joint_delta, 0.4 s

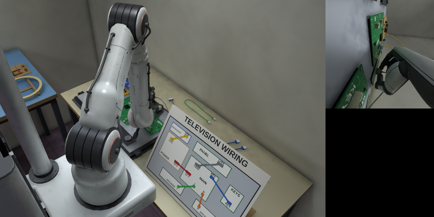R joints -35 48 131 11 -80 -41, 533 350 47, 84 10 -53, -5 99 11, 5, tips 21 48 153, 25 86 157, 9 64 89, -15 61 80, -31 59 73. Torso joints 585. Base. Camera -111 -494 967, 47 58 -67, 78 -63 0

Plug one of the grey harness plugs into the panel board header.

R488479504503554455503t500497500i500502501m500500500r500501500l501501500 B500500500
